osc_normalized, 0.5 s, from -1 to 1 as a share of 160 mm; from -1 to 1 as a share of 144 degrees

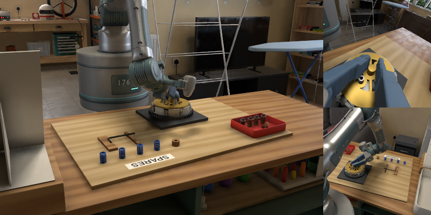R 493 44 98, -47 73 -50, 84 54 -1, 18. Base. Camera 1462 -563 431, -82 47 -32, 49 87 1

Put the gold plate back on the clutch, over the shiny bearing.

[-0.002, 0.000, -0.034, 0.001, 0.000, 0.000, 0.26, 0.000, 0.000, 0.000]
